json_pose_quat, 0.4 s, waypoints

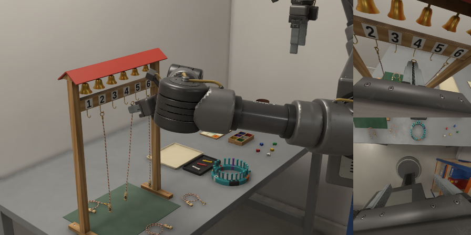R 283 -143 538, 0 0 -100, 0 -100 0, 110. L 698 110 359, 89 -24 -39, -26 -97 0, 3. Base. Camera 49 1229 835, 39 -85 -36, -91 -42 0
{"right": {"position": [0.283, -0.143, 0.538], "rotation": [0.001, -1.000, 0.000, 0.000], "gripper": 0.110}, "left": {"position": [0.698, 0.110, 0.359], "rotation": [0.073, 0.826, -0.107, 0.548], "gripper": 0.003}, "base": [0.000, 0.000, 0.000]}

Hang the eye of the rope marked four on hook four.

{"left": {"position": [0.696, 0.112, 0.361], "rotation": [0.063, 0.875, -0.115, 0.466], "gripper": 0.000}}
